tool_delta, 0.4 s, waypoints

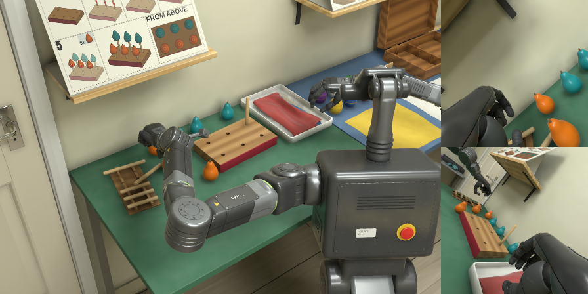R 332 956 1423, -49 87 4, -86 -50 8, 26, tips 15 26 125, 21 67 126, 4 68 125, -12 68 122, -27 69 109. L -204 973 1218, -27 91 30, 45 40 -80, 12, tips 18 -28 107, 17 -66 108, 6 -43 74, -10 -40 66, -21 -39 60. Base. Camera 1083, 0 62 78, 100 0 0

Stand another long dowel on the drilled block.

R500500500500500500501t500500500i500501500m500500500r500500500l500500500 L466521542477504448501t500500500i500500500m500500500r500500500l500500500 B500500500
